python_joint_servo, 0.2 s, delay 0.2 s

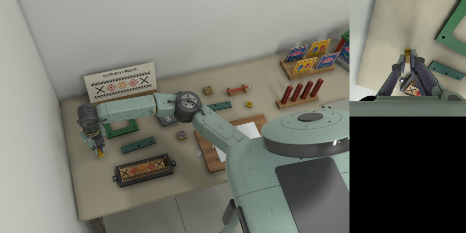R joints -31 96 -87 63 -86 95 60, 524 573 64, 0 0 -100, 56 -83 0, 11. Torso joints 618. Base. Camera -251 450 1446, 53 -13 -84, -21 -98 2
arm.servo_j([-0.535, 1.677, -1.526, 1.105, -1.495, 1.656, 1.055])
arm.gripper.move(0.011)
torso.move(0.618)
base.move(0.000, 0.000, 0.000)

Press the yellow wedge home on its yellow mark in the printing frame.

arm.servo_j([-0.341, 1.736, -1.460, 1.459, -1.524, 1.578, 1.291])
arm.gripper.move(0.000)
torso.move(0.617)
